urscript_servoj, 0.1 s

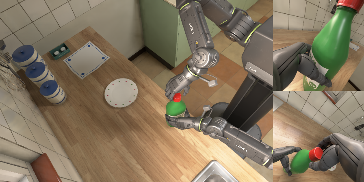R joints 148 41 -135 127 84 -68 99, 464 -186 261, -1 0 -100, 93 -36 -1, 44, tips 13 11 104, 17 69 106, 3 68 105, -10 65 102, -24 67 92. L joints 64 18 -86 97 42 -25 94, 468 -182 109, -28 -80 -53, -94 34 -1, 81, tips 12 8 104, 17 -90 103, 3 -87 106, -11 -86 104, -23 -86 87. Torso joints 791. Camera 779 56 964, -25 -46 -85, -76 64 -12
servoj([2.5756, 0.7102, -2.3625, 2.2222, 1.4717, -1.1941, 1.7214]) # right
rq_move(115) # right
set_thumb([0.013, 0.011, 0.104]) # right
set_index([0.017, 0.069, 0.106]) # right
set_middle([0.003, 0.068, 0.105]) # right
set_ring([-0.010, 0.065, 0.102]) # right
set_little([-0.024, 0.067, 0.092]) # right
servoj([1.1183, 0.3147, -1.5034, 1.6930, 0.7364, -0.4390, 1.6408]) # left
rq_move(0) # left
set_thumb([0.012, 0.008, 0.104]) # left
set_index([0.017, -0.090, 0.103]) # left
set_middle([0.003, -0.087, 0.106]) # left
set_ring([-0.011, -0.086, 0.104]) # left
set_little([-0.023, -0.086, 0.087]) # left
set_torso([0.791])

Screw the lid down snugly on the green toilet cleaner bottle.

servoj([2.4223, 1.0144, -2.1914, 2.2244, 1.4484, -1.0385, 1.0081]) # right
rq_move(119) # right
set_index([0.017, 0.067, 0.106]) # right
set_middle([0.003, 0.067, 0.105]) # right
set_ring([-0.010, 0.067, 0.102]) # right
set_little([-0.023, 0.068, 0.092]) # right
servoj([1.1220, 0.3137, -1.5077, 1.6918, 0.7450, -0.4402, 1.6401]) # left
rq_move(37) # left
set_thumb([0.013, -0.022, 0.107]) # left
set_index([0.017, -0.077, 0.107]) # left
set_middle([0.003, -0.074, 0.107]) # left
set_ring([-0.011, -0.077, 0.105]) # left
